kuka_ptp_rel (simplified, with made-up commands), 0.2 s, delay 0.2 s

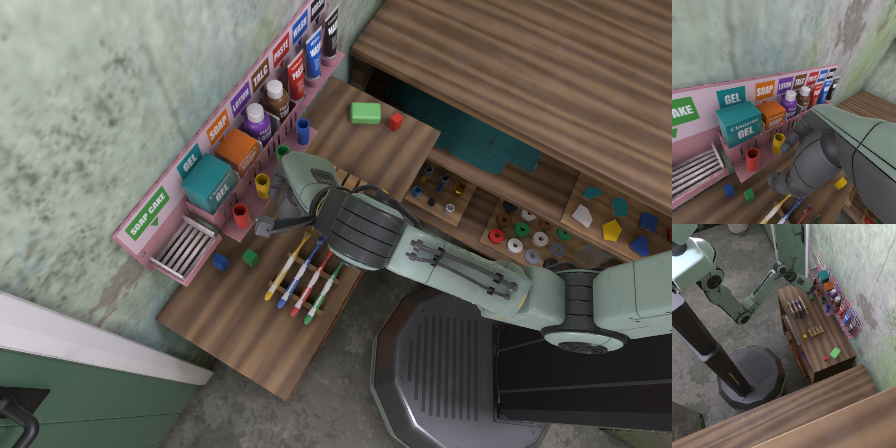R joints 4 3 115 -30 -88 79, 585 -130 981, 40 8 -91, 14 -99 -2, 22, tips 19 27 149, 20 83 150, 8 52 89, -13 48 80. Torso joints 745. Camera 504 155 1654, -3 -37 -93, -99 -11 7

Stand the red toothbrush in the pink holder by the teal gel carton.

PTP_REL {A1 4.06, A2 -3.47, A3 0.24, A4 7.00, A5 5.57, A6 -9.94}
GRIP(4.7)
SET_thumb({thumb_x 0.1, thumb_y 0.3, thumb_z 0.1})
SET_index({index_x -0.3, index_y -0.1, index_z 0.1})
